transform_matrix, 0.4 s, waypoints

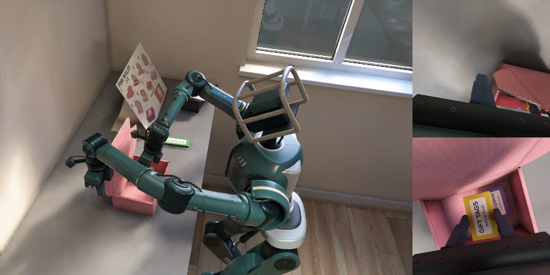R 484 -15 959, 30 -5 -95, -19 -98 0, 49. L 584 185 1029, 0 0 -100, -11 -99 0, 0. Base. Camera 245 1042 2031, 1 -77 -64, -99 -8 9
right matrix: 0.937 -0.186 0.296 0.484 -0.178 -0.983 -0.051 -0.015 0.300 -0.005 -0.954 0.959; gripper: 0.049
left matrix: 0.994 -0.110 -0.002 0.584 -0.110 -0.994 0.005 0.185 -0.002 -0.004 -1.000 1.029; gripper: 0.000
base: 0.000 0.000 0.000

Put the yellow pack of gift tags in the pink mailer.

right matrix: 0.945 -0.108 0.307 0.492 -0.104 -0.994 -0.029 0.013 0.309 -0.004 -0.951 0.959; gripper: 0.045
left matrix: 0.994 -0.111 0.004 0.584 -0.111 -0.994 0.004 0.185 0.003 -0.004 -1.000 1.029
